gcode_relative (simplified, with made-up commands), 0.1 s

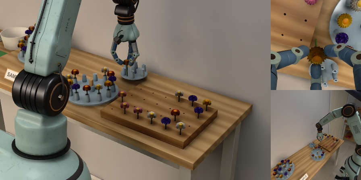R 451 69 1005, 0 -1 -100, 22 98 -1, 28, tips 0 -20 146, 19 12 146, -19 11 146. Base. Camera -748 -852 1713, 70 52 -48, 59 -81 -1

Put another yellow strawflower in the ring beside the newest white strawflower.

G91 G1 X2.0 Y23.9 Z4.0 A0.1 B-0.2 C-1.7 S12.7
